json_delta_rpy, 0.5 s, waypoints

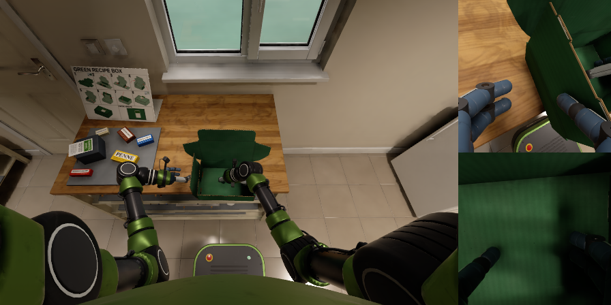R 465 -20 841, 18 -3 -98, -2 -100 2, 80, tips 0 -49 146, 12 47 147, -12 48 147. L 457 207 949, 44 -48 -76, -46 -84 27, 52, tips 0 35 146, 12 -34 147, -12 -34 146. Base. Head 0 60. Camera 95 0 1772, 50 0 -86, 0 -100 0

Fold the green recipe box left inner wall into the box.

{"right": {"position": {"x": -2.2, "y": -1.4, "z": -12.7}, "rotation": {"roll": -1.9, "pitch": 0.4, "yaw": -0.1}, "grip": 0.67, "thumb": {"thumb_x": 0.0, "thumb_y": -4.0, "thumb_z": 0.0}, "index": {"index_x": 0.0, "index_y": -0.1, "index_z": -0.2}, "middle": {"middle_x": 0.0, "middle_y": -1.0, "middle_z": 0.1}}, "left": {"position": {"x": 15.0, "y": -40.0, "z": -20.0}, "rotation": {"roll": -12.9, "pitch": 16.2, "yaw": 2.6}, "grip": 0.43, "thumb": {"thumb_x": 0.0, "thumb_y": 1.9, "thumb_z": 0.0}, "index": {"index_x": 0.0, "index_y": -0.3, "index_z": 0.0}, "middle": {"middle_x": 0.0, "middle_y": -0.6, "middle_z": 0.0}}, "base": {"forward": -0.1, "left": -0.3, "turn_left": 0.0}, "head": {"pan": -0.1, "tilt": 0.0}}
